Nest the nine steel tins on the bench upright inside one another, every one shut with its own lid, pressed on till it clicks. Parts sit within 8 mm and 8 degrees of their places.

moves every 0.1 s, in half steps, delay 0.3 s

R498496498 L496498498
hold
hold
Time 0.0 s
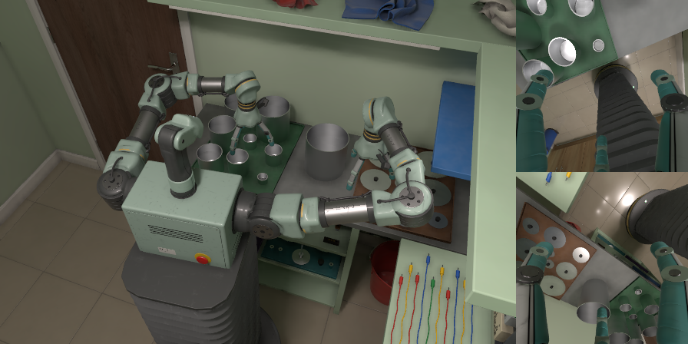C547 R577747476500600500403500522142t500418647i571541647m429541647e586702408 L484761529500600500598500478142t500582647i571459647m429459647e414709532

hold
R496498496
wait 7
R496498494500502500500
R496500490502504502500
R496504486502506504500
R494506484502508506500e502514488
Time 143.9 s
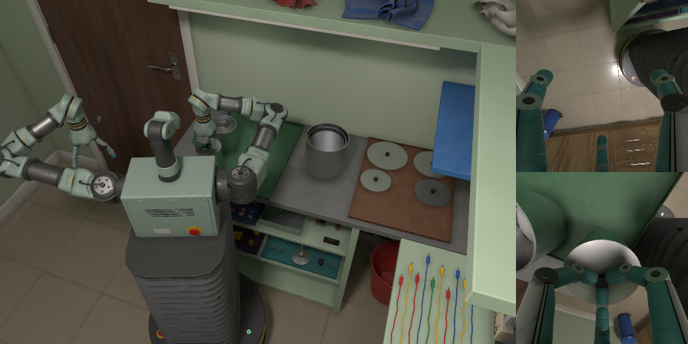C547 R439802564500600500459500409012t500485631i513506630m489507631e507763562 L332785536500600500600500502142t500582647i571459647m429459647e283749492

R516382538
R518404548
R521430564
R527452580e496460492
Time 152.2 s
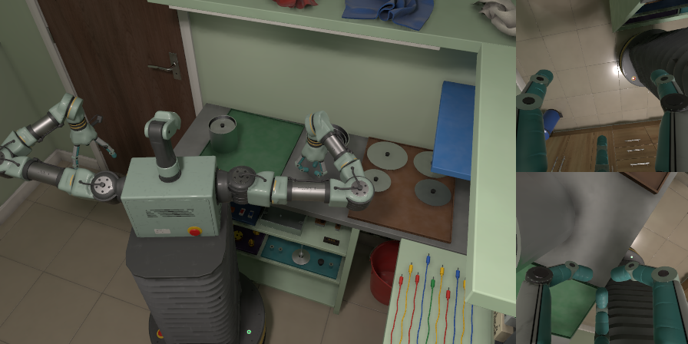C547 R545801525499600500459500409028t500478632i519511632m481511632e571760462 L333785536500600500600500502142t500582647i571459647m429459647e283748492

R638546545e510502542
R634550553e509500558
R629554557e511502572
R629556557e509502584
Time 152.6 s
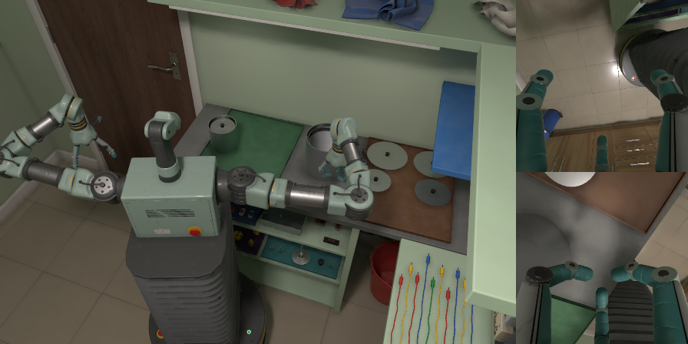C547 R568807525499600500459499409028t500478632i519511632m481511632e570760456 L333785536500600500600500502142t500582647i571459647m429459647e283748492

R625560557
R624562555
R612558549
R594550541
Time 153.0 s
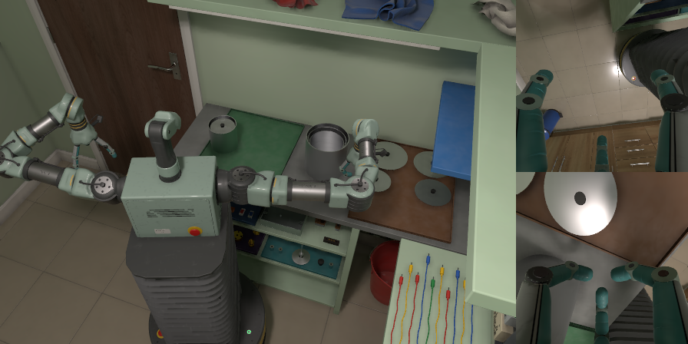C547 R588815533499600499459499409028t500478632i519511632m481511632e571760466 L333785536500600500600500502142t500582647i571459647m429459647e283749492

R564534529
R534518518
hold
R502498502
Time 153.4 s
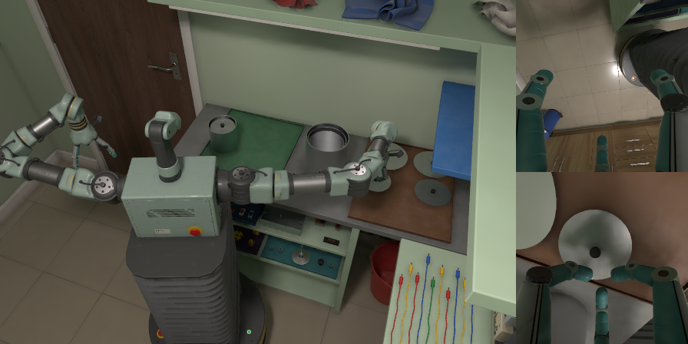C547 R607825541499600499459499409028t500478632i519511632m481511632e571761481 L333785536500600500600500502142t500582647i571459647m429459647e283749492

hold
hold
R496514502
R494530502
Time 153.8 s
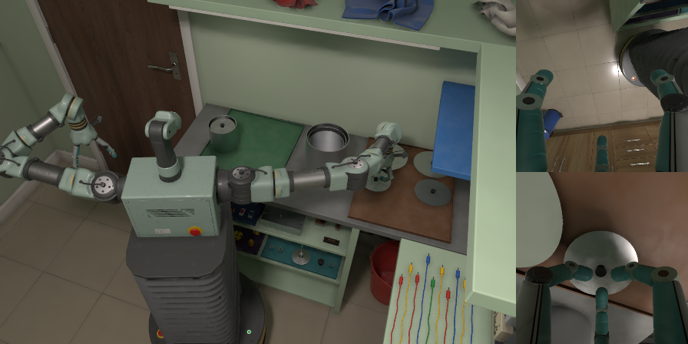C547 R612828543499600500459499409028t500478632i519511632m481511632e571761486 L333785536500600500600500502142t500582647i571459647m429459647e283749492

R494540500
R496536500t500505500i497498500m503498500
R498524498i496498500m504498500
R498512498t500505500i496498500m504498500
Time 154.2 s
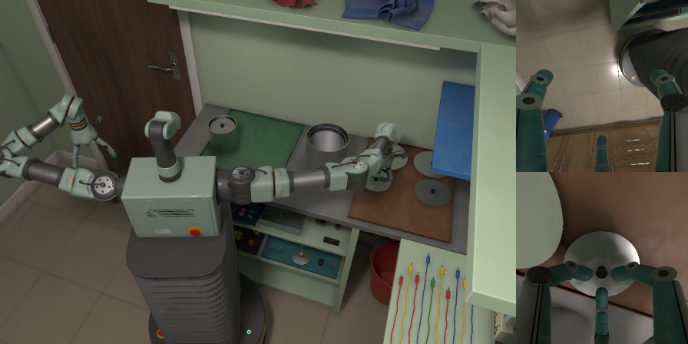C547 R611829543500600500459500409028t500478632i519511632m481511632e571762487 L333785536500600500600500502142t500582647i571459647m429459647e283749492

Rt500504500i496498500m504498500
Ri496498500m504498500
Rt500503500i499499500m504498500
Rt500499500m501500500
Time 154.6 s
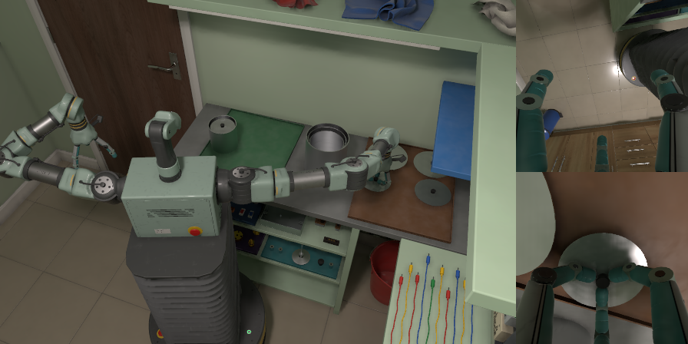C547 R611834544500600500459500409020t500482632i516509632m484509632e570763488 L333785536500600500600500502142t500582647i571459647m429459647e283749492

Rt500505497i492495495m507496495
Rt500510493i485491489m514492489
R498488496t500514490i481489484m518489484
R494466492i482490485m517490485
R482434482i483490486m517490486
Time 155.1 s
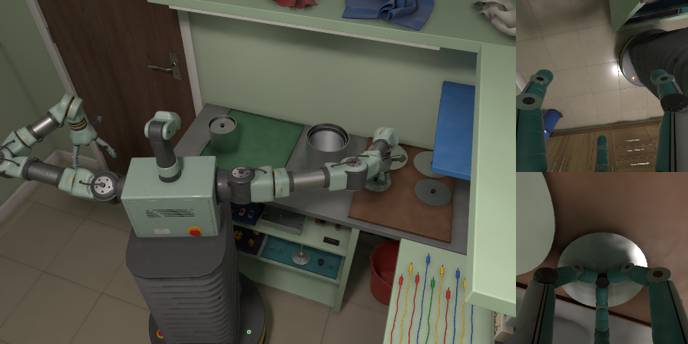C547 R611834544500600500459500409016t500484632i514508632m487508632e570763488 L333785536500600500600500502142t500582647i571459647m429459647e283749492

R466402466t500512492i483491487
R446382452
R431376441
R415380437e499494410
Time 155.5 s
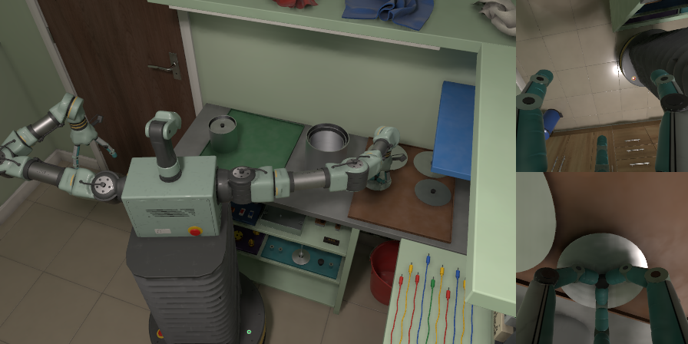C547 R610831543500600500459500409012t500486631i512507631m488507631e571762485 L333785536500600500600500502142t500582647i571459647m429459647e283749492

R401390439e497496416
R385406443e495502424
R370424451e493500438
R356446461e492502452
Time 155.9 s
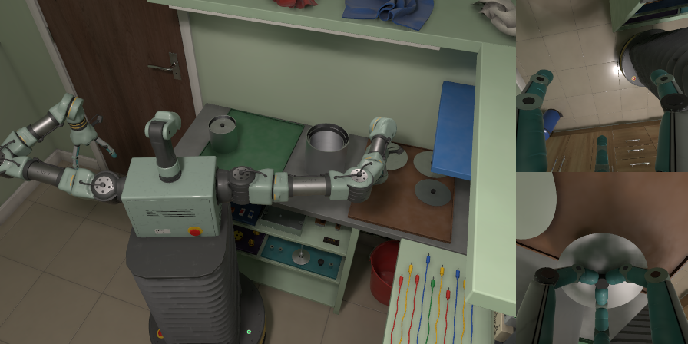C547 R601814535500600500459500409012t500486631i512507631m488507631e571759471 L333785536500600500600500502142t500582647i571459647m429459647e283749492

R348464471e498504470
R342478483e498508490
R340490495e502512514 Le500502502
R340498509e506508540
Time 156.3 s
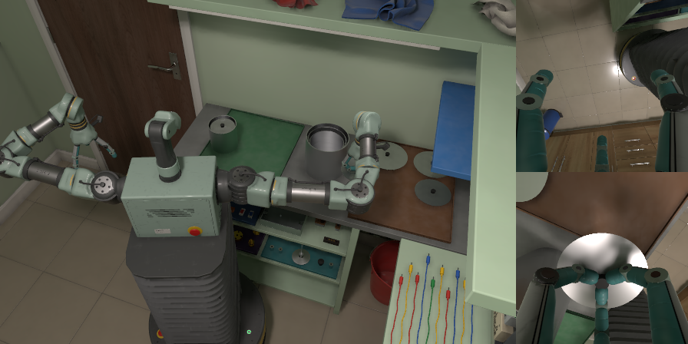C547 R583801527501600501459501409012t500486631i512507631m488507631e570760460 L333785536500600500600500502142t500582647i571459647m429459647e283748492

R340504523e507504568
R344506537
R348506551
R355504567
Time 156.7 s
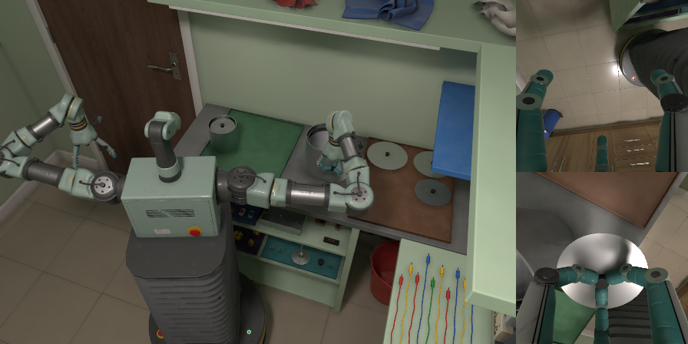C547 R559798526501600501459501409012t500486631i512507631m488507631e570761460 L333785536500600500600500502142t500582647i571459647m429459647e283749492

R363500581
R371498593e474462670
R377496601
R381494607
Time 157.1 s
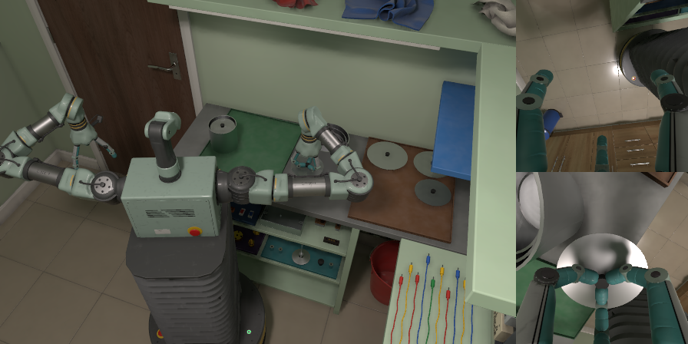C547 R535800533501600500459500409012t500486631i512507631m488507631e571759476 L333785536500600500600500502142t500582647i571459647m429459647e283749492

R385492609
R385492609
R385492609502500500500
R383494605
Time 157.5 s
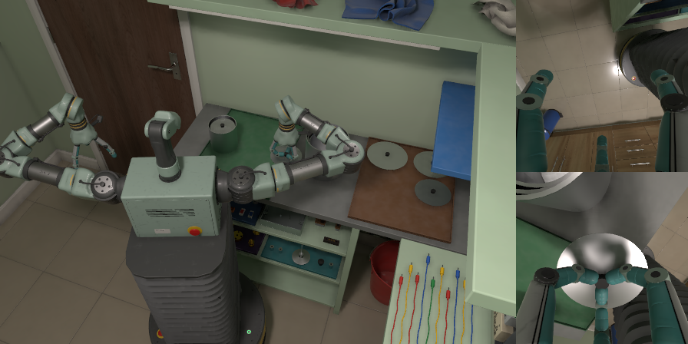C547 R516799548500600500459500409012t500486631i512507631m488507631e567754502 L333785536500600500600500502142t500582647i571459647m429459647e283749492

R379496603
R377498597
R373500593
R371502589
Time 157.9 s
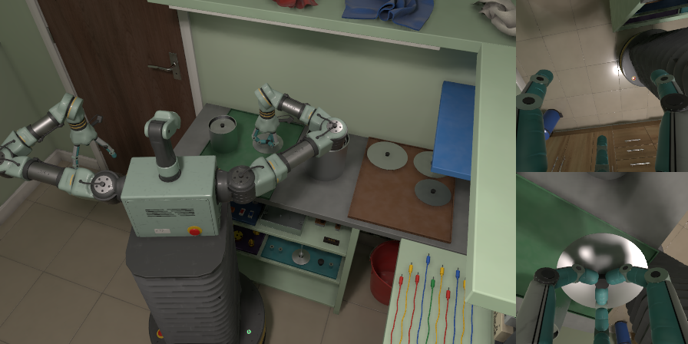C547 R498799566500600499459500409012t500486631i512507631m488507631e555751526 L332785536500600500600500502142t500582647i571459647m429459647e283749492

R371502589
R371504589
R375504589t500512491i484490487
R387504581
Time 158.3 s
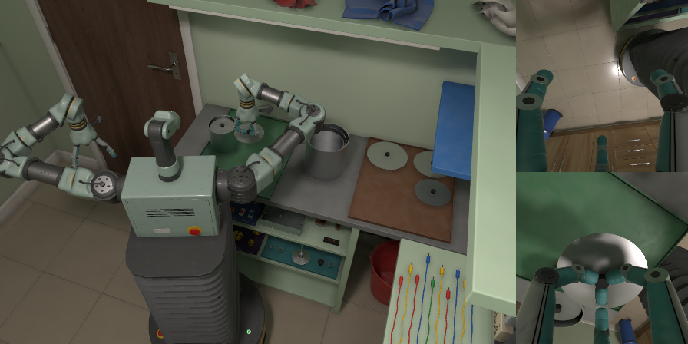C547 R479799581501600500459500409012t500486631i512507631m488507631e538750545 L332785536500600500600500502142t500582647i571459647m429459647e283749492

R407504571
R436502551
hold
R488498510
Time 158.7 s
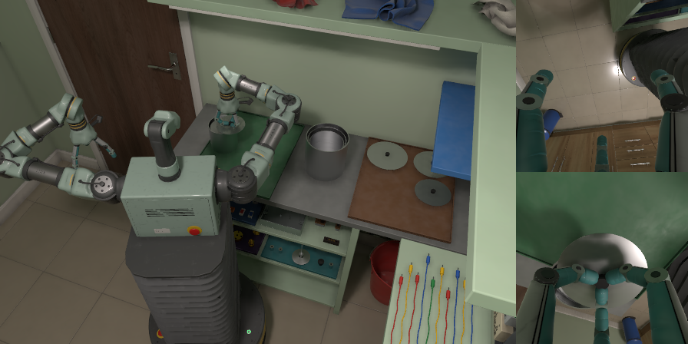C547 R459800595501600500459500409012t500486631i512507631m488507631e517749557 L332785536500600500600500502142t500582647i571459647m429459647e283749492

hold
hold
hold
R502510498
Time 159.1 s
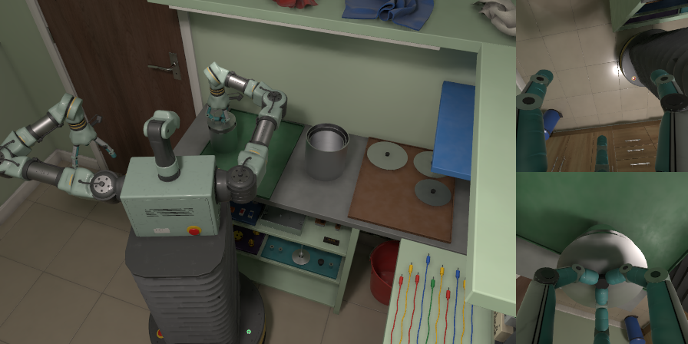C547 R450800602501600500459500409012t500486631i512507631m488507631e507749561 L332785536500600500600500502142t500582647i571459647m429459647e283749492

R502520498
R504530496
R504532498
R502532498
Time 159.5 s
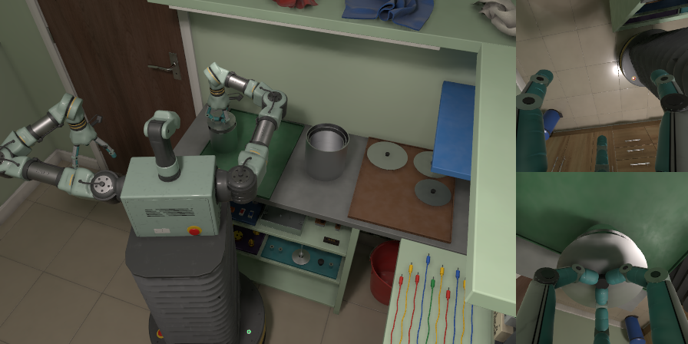C547 R450801602500600500459500409012t500486631i512507631m488507631e507749561 L332785536500600500600500502142t500582647i571459647m429459647e283749492

R502530498
R500522498
R502522498
hold
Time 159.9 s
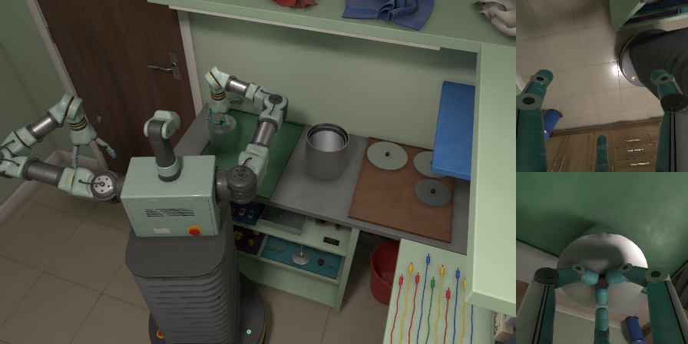C547 R450806602500600500459500409012t500486630i513507630m488507630e508752561 L332785536500600500600500502142t500582647i571459647m429459647e283749492

hold
R502512500
R500504498
R500496498
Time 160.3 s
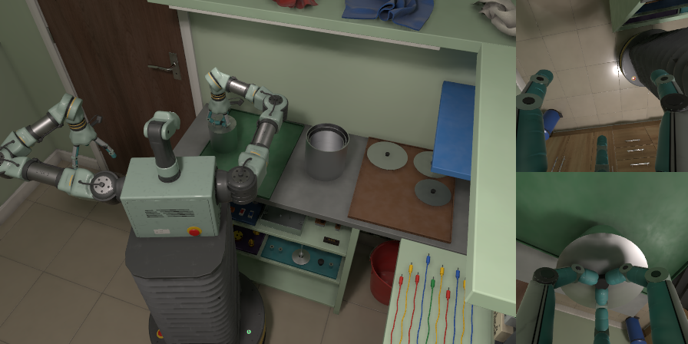C547 R450806602500600501459501409012t500486630i513507630m488506630e508753561 L332785536500600500600500502142t500582647i571459647m429459647e283749492

R500486498
R500474498
R500458498
R502434496500502502500
R504410494500504502500
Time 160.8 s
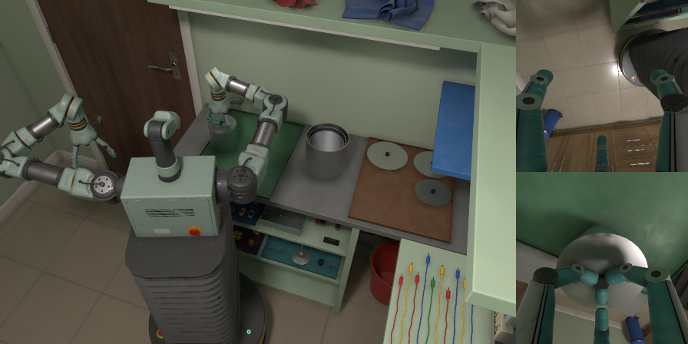C547 R450806602500600500458500409012t500486630i513507630m488506630e508752561 L332785536500600500600500502142t500582647i571459647m429459647e283749492

R508386494500506502500
R512364496500508500500
R518352494500510500500
R524348492500512500500
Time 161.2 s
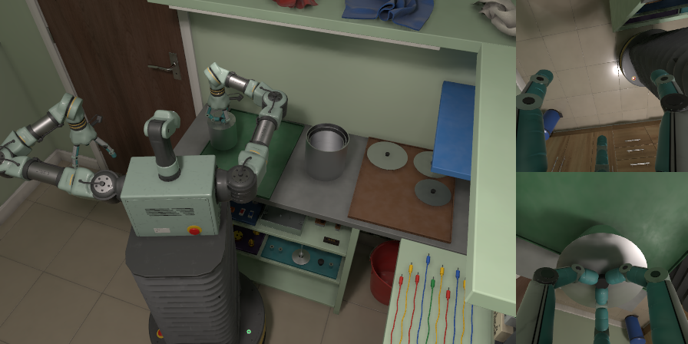C547 R450799602500600500458500409012t500486631i513506631m488506631e508748561 L332785536500600500600500502142t500582647i571459647m429459647e283749492

R536352490500512500500
R548362488502512500500
R562382487500510500500
R570406485500510500500t500512492i483491486m517491486
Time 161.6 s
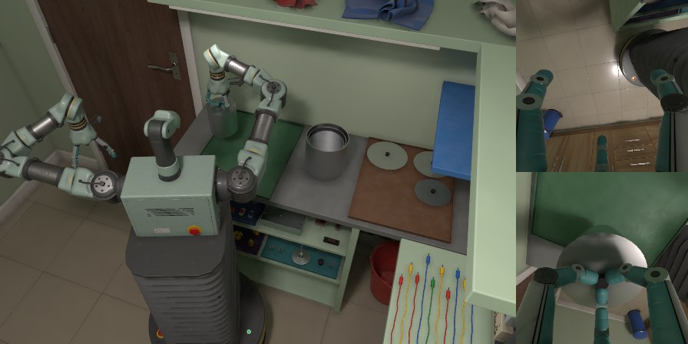C547 R452779602500600500454500411012t500486631i513506631m488506631e507734558 L332785536500600500600500502142t500582647i571459647m429459647e283749492

R570434485500508500500
R564456487
R544476490
hold
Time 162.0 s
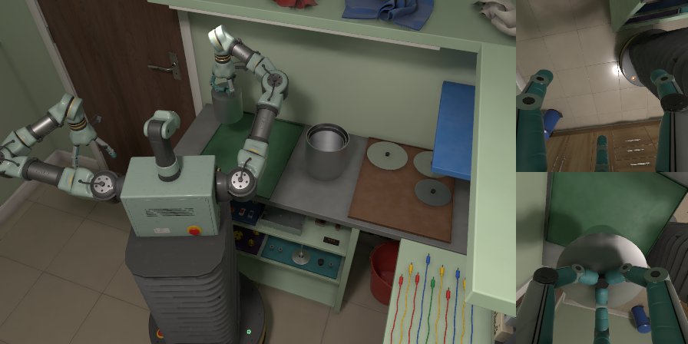C547 R460760600500600500448500414012t500486631i513506631m488506631e509721552 L332785536500600500600500502142t500582647i571459647m429459647e283749492

R510492494
hold
hold
R502494496500502500500
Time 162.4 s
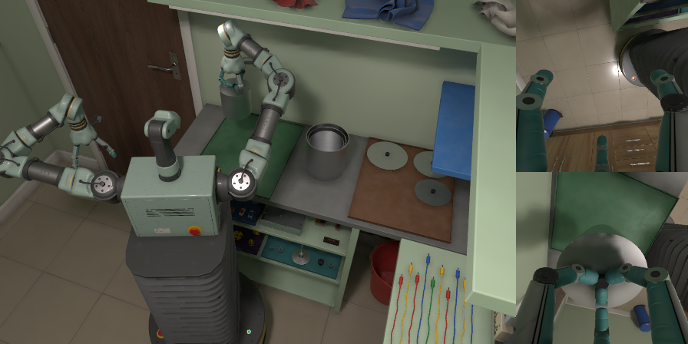C547 R469755599500600500446500416012t500486631i513507631m488506631e513718548 L332785536500600500600500502142t500582647i571459647m429459647e283749492

hold
hold
hold
B499498500
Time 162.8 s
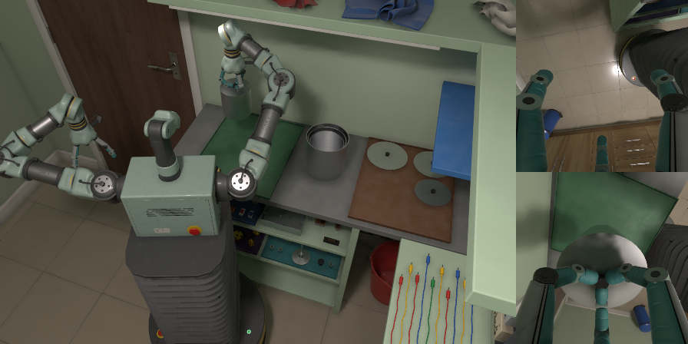C547 R469755599500600500446500416012t500486631i513507631m488506631e514718548 L332785536500600500600500502142t500582647i571459647m429459647e283749492

B497491500
B493480500
B489468500
B485457499
B481448499
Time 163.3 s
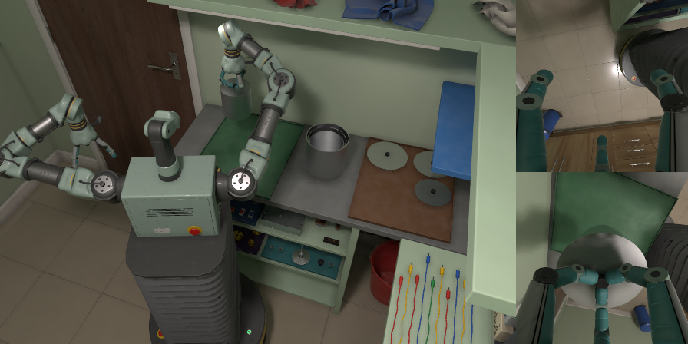C547 R469755599500600500446500416012t500486631i513507631m488506631e515718548 L333786536500600500600500502142t500582647i571459647m429459647e284749491

B479441499
B477436499
B476433499
B475432499
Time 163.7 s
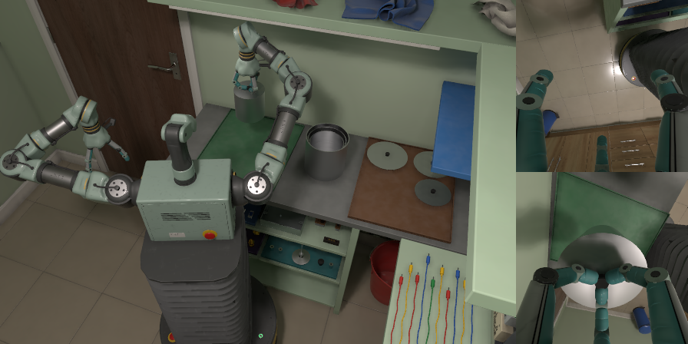C547 R486755593500600500446500416012t500486631i513507631m488506631e532718542 L349785531500600500600500502142t500582647i571459647m429459647e299748487

B476432499
B477434499
B478438499
B480445499
